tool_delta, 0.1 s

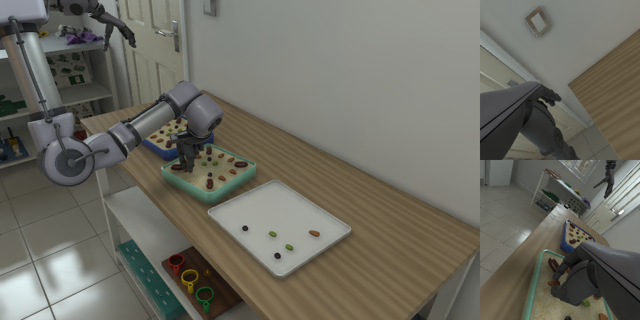R -144 549 889, 1 100 0, -50 0 86, 1, tips 15 34 124, 21 57 126, 5 43 71, -11 40 63, -27 37 57. L -486 363 1507, 0 100 0, -80 0 -60, 96, tips 15 12 123, 26 -105 124, 5 -106 125, -16 -106 122, -40 -102 103. Base. Camera 613, 0 51 86, 100 -1 0

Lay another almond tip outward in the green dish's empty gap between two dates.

R500501512500501501499t500502500i500497499m500500500r500500500l500500501 L500500500 B500500500
